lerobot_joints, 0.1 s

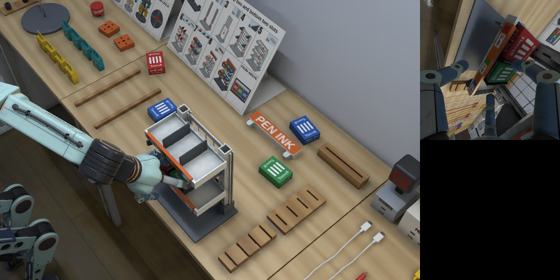R joints 67 44 53 44 69 -76, 391 -587 1019, 57 -1 -82, 82 -3 57, 82, tips 0 -49 147, 43 25 147, -42 25 147. Torso joints 187. Base. Camera 44 -1198 2062, 39 48 -79, 77 -64 -1
{"j1.pos": 67.2, "j2.pos": 43.7, "j3.pos": 52.5, "j4.pos": 44.1, "j5.pos": 68.8, "j6.pos": -76.4, "grip.pos": 58, "thumb_x.pos": 0.0, "thumb_y.pos": -48.8, "thumb_z.pos": 146.8, "index_x.pos": 42.6, "index_y.pos": 24.6, "index_z.pos": 146.7, "middle_x.pos": -42.0, "middle_y.pos": 25.1, "middle_z.pos": 146.9, "t1.pos": 187.1, "forward.pos": 0.0, "left.pos": 0.0, "turn_left.pos": 0.0}

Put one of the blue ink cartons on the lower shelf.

{"j1.pos": 68.4, "j2.pos": 42.4, "j3.pos": 54.6, "j4.pos": 44.3, "j5.pos": 69.2, "j6.pos": -77.8, "grip.pos": 58, "thumb_x.pos": 0.0, "thumb_y.pos": -48.8, "thumb_z.pos": 146.8, "index_x.pos": 43.1, "index_y.pos": 24.0, "index_z.pos": 147.4, "middle_x.pos": -41.3, "middle_y.pos": 24.9, "middle_z.pos": 146.2, "t1.pos": 187.1, "forward.pos": 0.0, "left.pos": -0.1, "turn_left.pos": 0.0}
